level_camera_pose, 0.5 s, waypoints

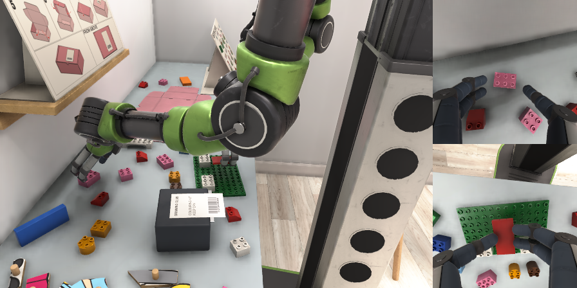R 43 478 734, 0 100 0, 12 0 -99, 21, tips 0 -19 128, 12 19 131, -12 19 131. L -304 475 680, -48 85 21, 41 0 91, 60, tips 0 39 146, 12 -38 146, -12 -39 147. Base. Camera 1281, 2 50 86, 100 -3 0
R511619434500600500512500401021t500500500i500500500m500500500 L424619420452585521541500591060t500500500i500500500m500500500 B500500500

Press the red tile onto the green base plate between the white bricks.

R511626434500600500512500401007t500505498i500496498m500496498 L424619420452585521541500591061t500500499i500499500
